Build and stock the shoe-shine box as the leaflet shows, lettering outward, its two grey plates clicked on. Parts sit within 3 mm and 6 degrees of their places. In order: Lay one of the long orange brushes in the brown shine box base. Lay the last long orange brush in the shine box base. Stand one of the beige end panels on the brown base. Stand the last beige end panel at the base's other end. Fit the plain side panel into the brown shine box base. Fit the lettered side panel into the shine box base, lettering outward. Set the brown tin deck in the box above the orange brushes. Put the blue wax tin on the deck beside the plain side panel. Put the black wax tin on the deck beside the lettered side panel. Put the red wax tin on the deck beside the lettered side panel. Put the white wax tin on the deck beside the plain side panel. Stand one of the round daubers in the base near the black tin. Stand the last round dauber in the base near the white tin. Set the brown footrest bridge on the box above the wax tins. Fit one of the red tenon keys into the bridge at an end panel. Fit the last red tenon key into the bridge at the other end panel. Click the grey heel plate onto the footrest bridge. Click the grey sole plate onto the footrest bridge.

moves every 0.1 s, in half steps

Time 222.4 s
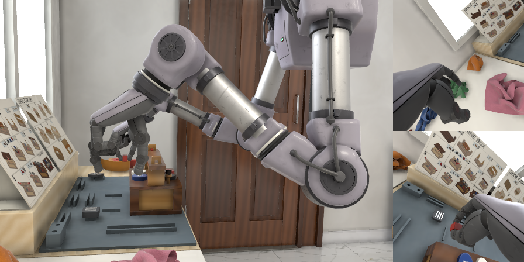C507 R445556565499600499400499502004t516532624i521556625m505545563r488543556l472540551e542534550 L468534422500600500600500491038t515490624i524418625m505456574r489460566l473462559e556534410

R563472435498504501500
R583486462498504501500t503516495
R592496488500504500500
R588506504499504498500
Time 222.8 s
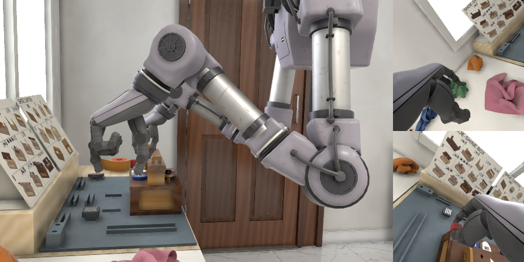C507 R463553558498600499400498505004t515532624i521556625m505545563r488543556l472540551e556537536 L468534422500600500600500491038t515490624i524418625m505456574r489460566l473462559e556534410

R571512515
R544516514
R518516506500500500500
R504510502
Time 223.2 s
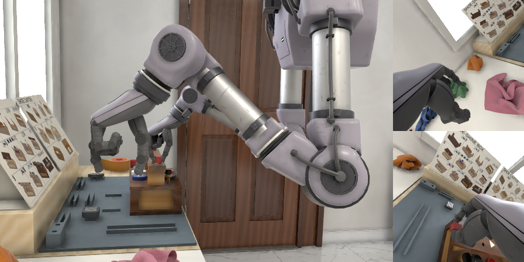C507 R471556560498600499400498506004t515532624i521556625m505545563r488543556l472540551e568537539 L468534422500600500600500491038t515490624i524418625m505456574r489460566l473462559e556534410

hold
hold
hold
hold
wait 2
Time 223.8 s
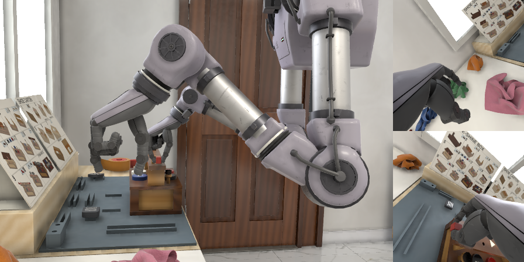C507 R471557560498600499400498506004t515532624i521556625m505545563r488543556l472540551e568537539 L468534422500600500600500491038t515490624i524418625m505456574r489460566l473462559e556534410

R498502504504500502500
R496504508507500502500
R496508508508500501500
R497510505507500502500
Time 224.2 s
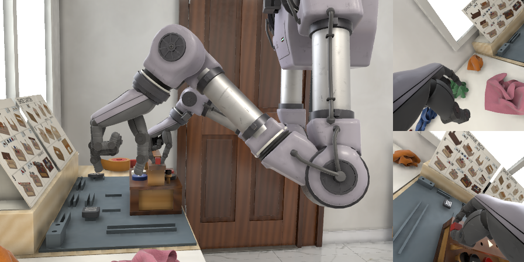C507 R471558562497600503400497506004t515532624i521556625m505545563r488543556l472540551e568537538 L468534422500600500600500491038t515490624i524418625m505456574r489460566l473462559e556534410

R498508504
R499504506
R497502510
R497500510
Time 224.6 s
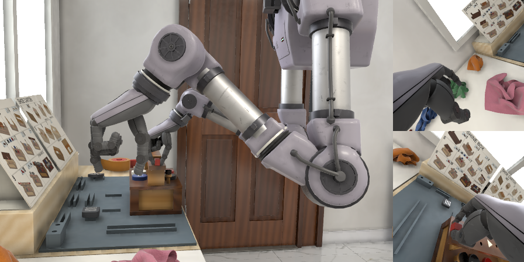C507 R470559563496600504400496506004t515532624i521556625m505545563r488543556l472540551e569537540 L468534422500600500600500491038t515490624i524418625m505456574r489460566l473462559e556534410

R499500508
R499500508
R497500510
R497500510
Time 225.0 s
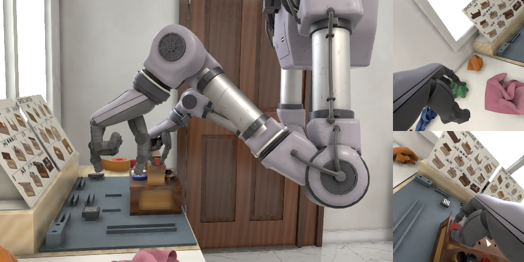C507 R470559565496600504400496506004t515532624i521556625m505545563r488543556l472540551e569537543 L468534422500600500600500491038t515490624i524418625m505456574r489460566l473462559e556534410

hold
hold
hold
R499500506507500499500
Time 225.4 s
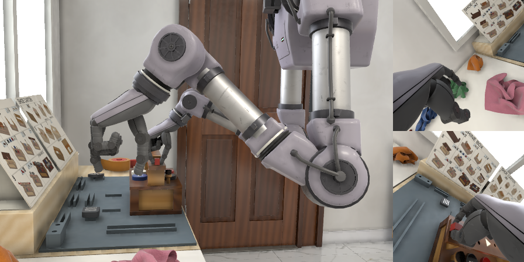C507 R470559566496600505400496506004t515532624i521556625m505545563r488543556l472540551e569537544 L468534422500600500600500491038t515490624i524418625m505456574r489460566l473462559e556534410

R499500511513500500500
R497500510
R497498510504500502500
R497498510
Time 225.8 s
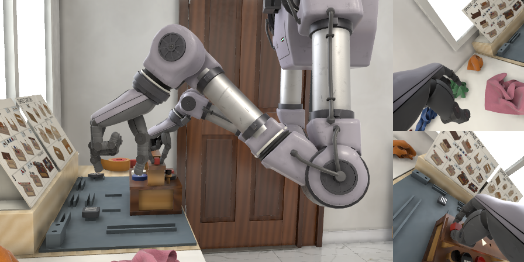C507 R469559569496599511400495506004t515532624i521556625m505545563r488543556l472540551e569537543 L468534422500600500600500491038t515490624i524418625m505456574r489460566l473462559e556534410

R498500507
hold
hold
R500498500
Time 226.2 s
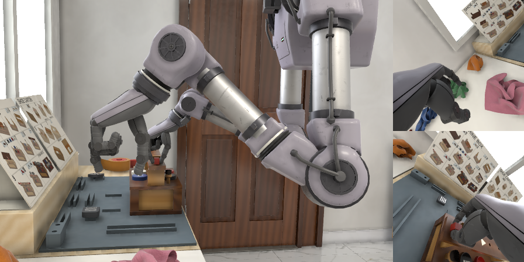C507 R469559569496599511400495506004t515532624i521556625m505545563r488543556l472540551e569537544 L468534422500600500600500491038t515490624i524418625m505456574r489460566l473462559e556534410

hold
hold
hold
Rt503517495i499485494
hold
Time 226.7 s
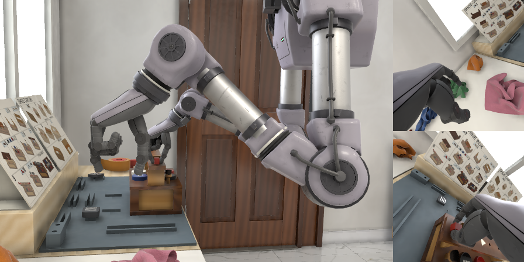C507 R469559569496599511400495506004t515532624i521557625m505545563r488543556l472540551e569537544 L468534422500600500600500491038t515490624i524418625m505456574r489460566l473462559e556534410

hold
R500500500t501508498i499492497
Rt500499500i500499500
R500502500i500500499
